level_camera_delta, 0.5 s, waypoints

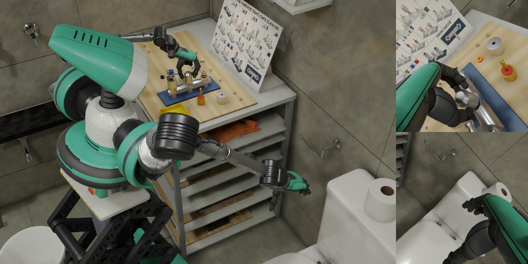R 233 1112 929, 0 100 0, 78 0 63, 96, tips 15 -12 123, 21 106 124, 4 106 125, -13 107 122, -28 104 102. L -79 1107 1604, -1 100 1, -96 -1 -29, 34, tips 14 -20 125, 24 -70 126, 5 -68 125, -10 -43 56, -22 -41 51. Base. Camera 2045, -2 67 75, 100 4 0

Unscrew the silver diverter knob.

R500500500 L499500500498614500498t500497500i499500500m501498500r500503506l501502507 B500500500
